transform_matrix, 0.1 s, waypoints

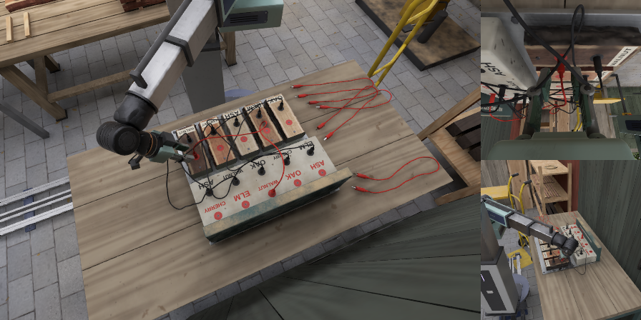R -235 -588 924, 51 17 -85, -32 95 0, 30. Base. Camera -105 -936 1606, 5 41 -91, 99 -13 -1
matrix: -0.801 -0.321 0.506 -0.235 -0.271 0.947 0.171 -0.588 -0.534 0.000 -0.846 0.924; gripper: 0.030
base: 0.000 0.000 0.000

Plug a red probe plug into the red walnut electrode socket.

matrix: -0.923 -0.215 0.320 -0.214 -0.202 0.976 0.075 -0.582 -0.329 0.005 -0.944 0.990
